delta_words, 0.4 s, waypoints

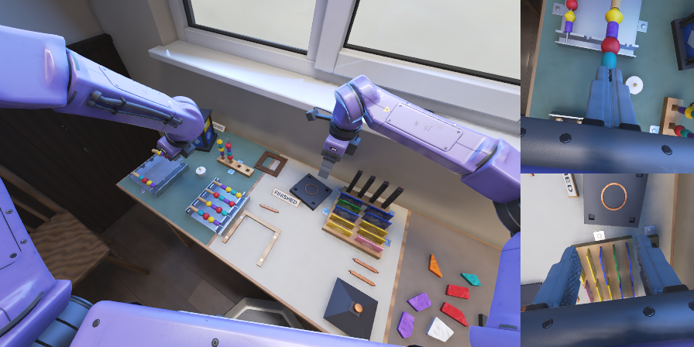R 197 443 375, 0 100 0, 53 1 85, 60. L -262 450 423, -45 85 28, 53 0 85, 1. Base. Head 7 52. Camera 625, 0 79 62, 100 0 0

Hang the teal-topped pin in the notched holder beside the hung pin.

R right 0 L left 67 down 67 away 5 tipaway 7 tipleft 12 close 1 B500500500 E500500
